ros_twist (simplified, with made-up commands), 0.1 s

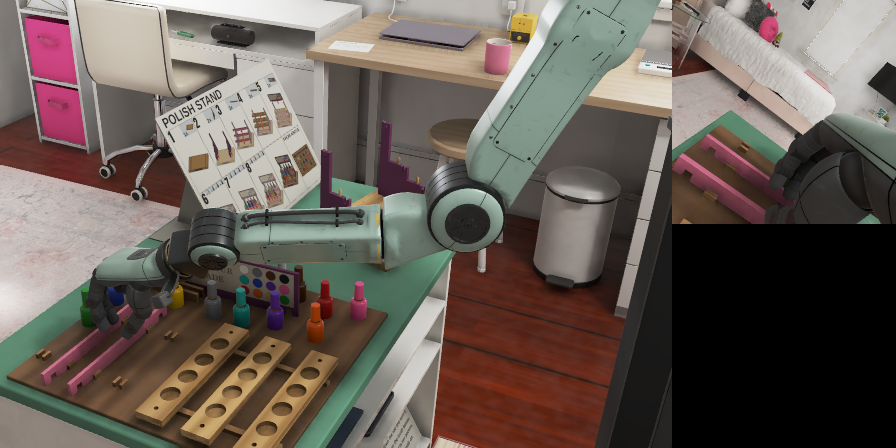R 743 -124 64, 23 -12 -97, 85 -46 26, 15, tips 20 39 148, 31 73 150, 9 74 150, -13 48 80. Base. Camera 481 900 803, -6 -87 -48, -100 6 2

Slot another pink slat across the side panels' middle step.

twist: {linear: {x: 0.000, y: 0.001, z: -0.059}, angular: {x: 0.00, y: 0.00, z: 0.00}}
gripper: {position: 0.015}
thumb: {thumb_x: 0.000, thumb_y: 0.000, thumb_z: 0.000}
index: {index_x: 0.000, index_y: 0.000, index_z: 0.000}
middle: {middle_x: 0.000, middle_y: 0.000, middle_z: 0.000}
ring: {ring_x: 0.000, ring_y: 0.000, ring_z: 0.000}
cmd_vel: {linear: {x: 0.000, y: 0.000}, angular: {z: 0.00}}
